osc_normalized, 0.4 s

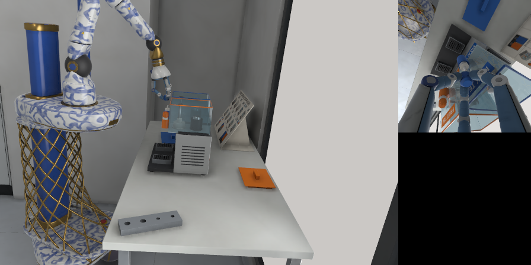R 359 251 1019, 23 11 -97, 84 48 26, 20, tips 0 -15 145, 17 9 146, -17 9 146. Base. Camera 1157 -1001 1349, -41 85 -32, 89 46 9

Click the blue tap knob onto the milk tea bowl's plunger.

[0.012, 0.020, -0.052, -0.003, 0.001, -0.014, 0.93, 0.000, 0.000, 0.000, 0.000, 0.000, 0.000, 0.000, 0.000, 0.000, 0.000, 0.000, 0.000]
